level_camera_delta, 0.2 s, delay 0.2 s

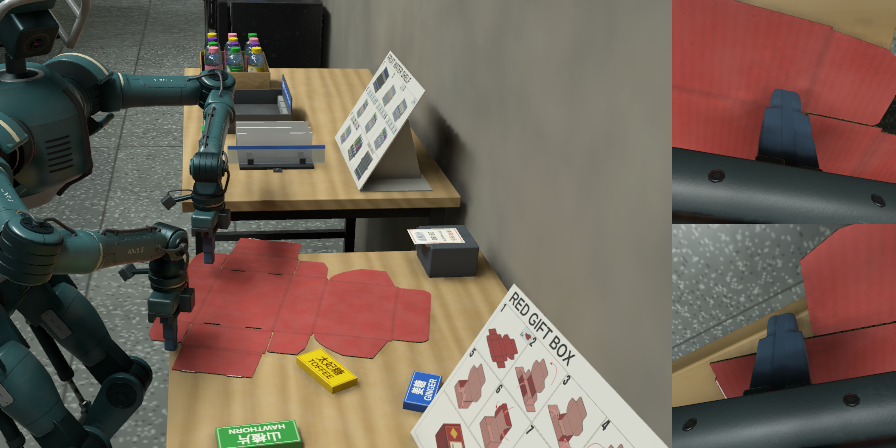R -270 890 1428, 0 100 0, 11 0 99, 0. L -239 863 1739, 0 100 1, 11 -1 99, 0. Base. Camera 1682, 2 41 91, 100 -4 0

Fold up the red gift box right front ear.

R500505499500500500501 L501531493499500500501 B500500500
